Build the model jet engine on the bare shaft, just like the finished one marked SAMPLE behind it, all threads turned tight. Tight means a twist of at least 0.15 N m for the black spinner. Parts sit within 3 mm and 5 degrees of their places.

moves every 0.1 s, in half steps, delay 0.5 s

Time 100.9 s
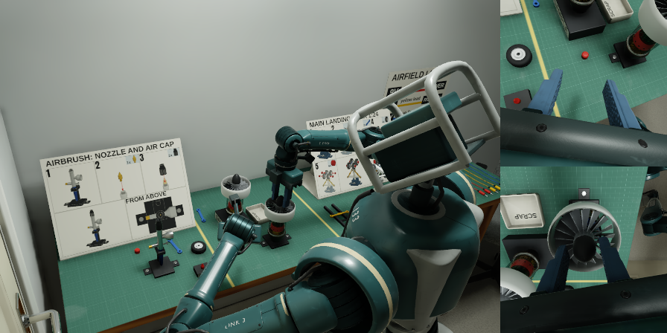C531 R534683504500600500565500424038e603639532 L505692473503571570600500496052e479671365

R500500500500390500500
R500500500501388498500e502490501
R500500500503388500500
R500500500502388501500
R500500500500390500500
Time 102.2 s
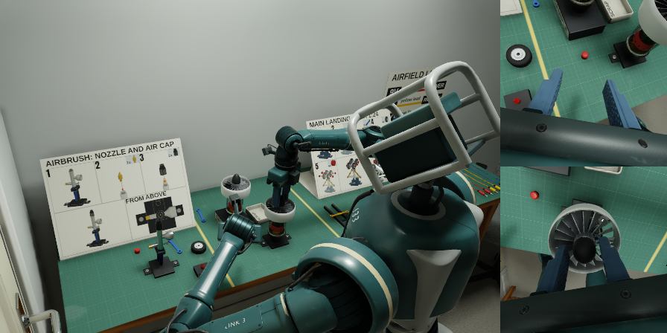C531 R534683504499600500551500586038e603638532 L505692473503571570600500496052e479671365

R500500500500388500500
R500500500500390500500e500494500
R500500500500390500500
R500500500503390500500
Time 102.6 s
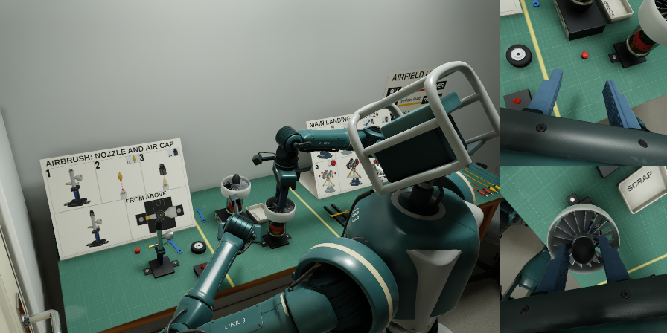C531 R534683504499600500474500597038e603639532 L505692473503571570600500496052e479671365

R500500500502390501500
R500500500500392500500
R500500500500424500500
hold
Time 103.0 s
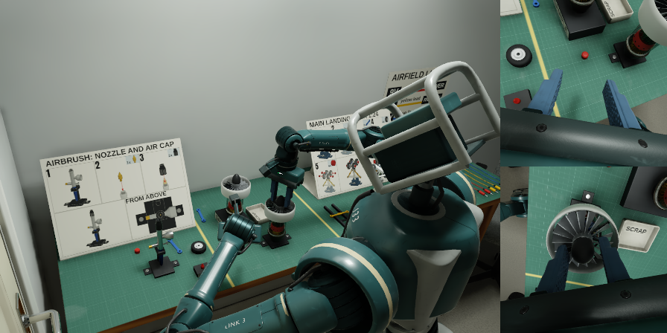C531 R533683504499600500412500548038e603638532 L505692473503571570600500496052e479671365

R500500500500494500500
hold
hold
R500500500501500498481
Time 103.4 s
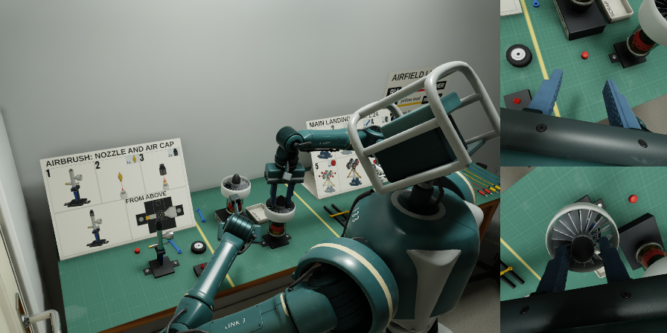C531 R534683504499600500404499471038e603638532 L505692473503571570600500496052e479671365

hold
R500500500500500500500
hold
R498500499499504502500
R498500499499538502500
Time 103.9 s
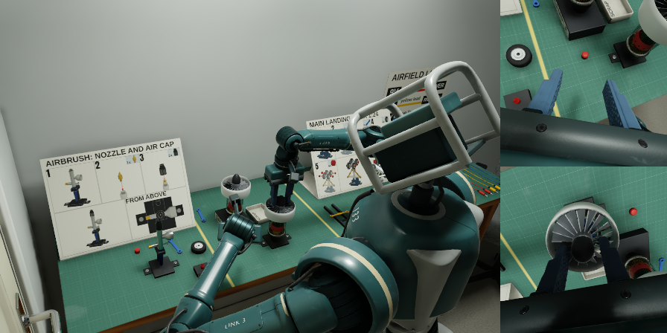C531 R534683504499600500410499457038e603638532 L505692473503571570600500496052e479671365

R497500500499580502500
R497500500499604502490
R497500500499610502500
R497500500499612502500e500494500
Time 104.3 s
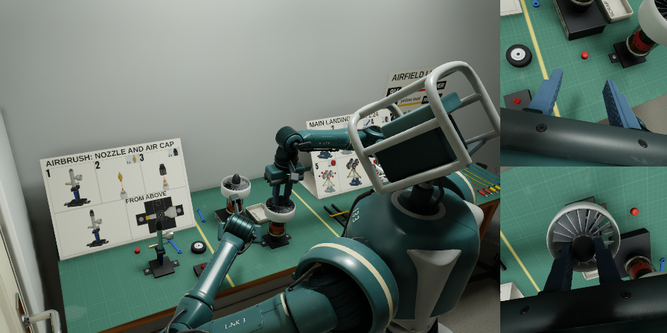C531 R534683504500600500410500457026e603638532 L505692473503571570600500496052e479671365

R497500500499612502500
R496500499499612502500
R496500499499612502500
R496500499499612502500
